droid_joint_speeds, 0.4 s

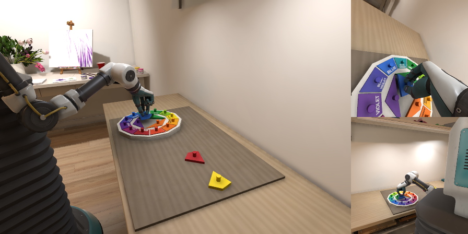R joints 13 8 102 14 -76 -21, 506 -256 65, 3 -11 -99, 94 35 -1, 5, tips 15 36 125, 24 55 126, 6 56 125, -10 40 63, -22 39 58. Torso joints 357. Base. Camera -52 -928 407, 70 60 -39, 64 -76 -3

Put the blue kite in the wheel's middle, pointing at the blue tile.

[0.03, -0.03, -0.09, -0.01, 0.00, -0.12, 1.00, 0.000, 0.000, 0.000, 0.000, 0.000, 0.000, 0.000, 0.000, 0.000, 0.000, 0.000, 0.000, 0.000, 0.000, 0.000, 0.000, 0.000, 0.000, 0.000]
